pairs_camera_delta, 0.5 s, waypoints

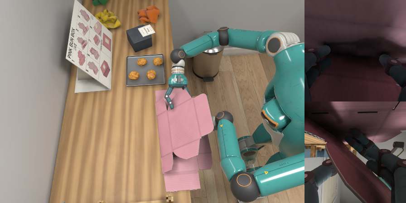R 118 20 1210, -1 99 -11, 100 1 3, 36, tips 0 -28 146, 12 25 146, -12 26 147. L 114 156 1195, -76 35 55, 7 88 -47, 80, tips 0 49 145, 12 -48 146, -12 -48 146. Base. Camera 1115, -5 -54 -84

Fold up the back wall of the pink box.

R: position x=-45 y=-9 z=-28 rotation rx=-2.3 ry=+17.3 rz=-0.5 grip=+11 thumb thumb_x=+0 thumb_y=-4 thumb_z=-1 index index_x=+0 index_y=+6 index_z=+0 middle middle_x=+0 middle_y=+5 middle_z=+0 | L: position x=+2 y=+6 z=+9 rotation rx=+0.5 ry=+1.0 rz=-0.5 grip=+1 thumb thumb_x=+0 thumb_y=-1 thumb_z=+0 index index_x=+0 index_y=-1 index_z=+0 middle middle_x=+0 middle_y=+0 middle_z=+0 | base forward=+0 left=+0 turn_left=+0.0
